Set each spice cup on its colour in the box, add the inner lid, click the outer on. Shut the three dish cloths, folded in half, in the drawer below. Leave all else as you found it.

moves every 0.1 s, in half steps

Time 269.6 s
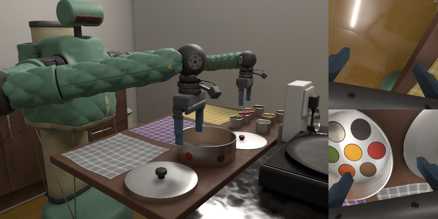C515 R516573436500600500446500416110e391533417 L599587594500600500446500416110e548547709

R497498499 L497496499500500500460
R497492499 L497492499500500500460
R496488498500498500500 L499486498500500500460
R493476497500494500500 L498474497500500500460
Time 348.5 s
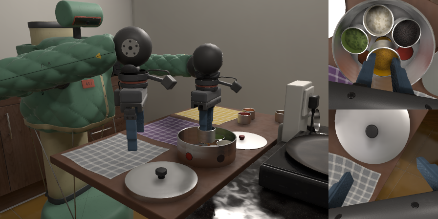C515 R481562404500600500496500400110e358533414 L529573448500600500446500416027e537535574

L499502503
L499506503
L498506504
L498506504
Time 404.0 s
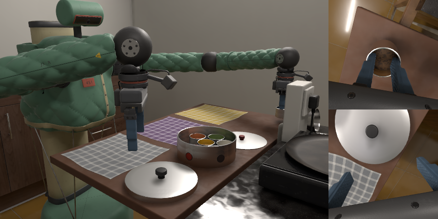C515 R481562404500600500496500400110e357532414 L621579530500600501447501415027e561537642

L496414501e496462473
L480414489
L464428476
L445458462500498500500
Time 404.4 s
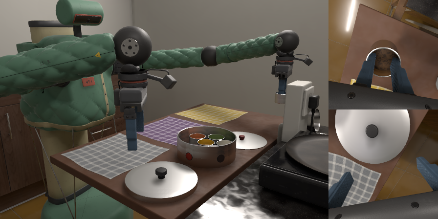C515 R481562404500600500496500400110e357531414 L619565529500600501447501415027e560529639

L434478453
L425494447498498501500e494504460
L427498446498496501500e494502456
L428496448
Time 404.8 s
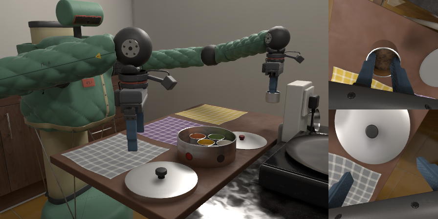C515 R482562404500600500496500400110e357532414 L605561518500600500448500415027e560528634

L424494446500498500500
L426496449500498500500
L426498449500498500500
L428498448498498501500e490504446
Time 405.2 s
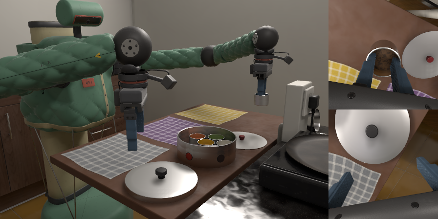C515 R481562404500600500496500400110e357532414 L588561505500600501450501413027e558529627

L425498447498498501500e489500445
L425496447500496500500
L426496449
L427496446500498500500
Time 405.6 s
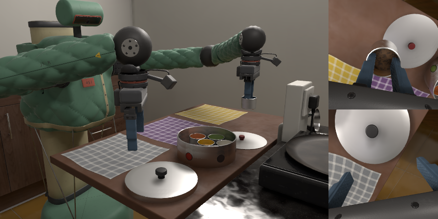C515 R481562404500600500496500400110e357532414 L572561494500600501452501412027e556528618

L431496448497498499500
L428498448497498499500e481502438
L426496449498496501500e479500434
L426494449e477502431
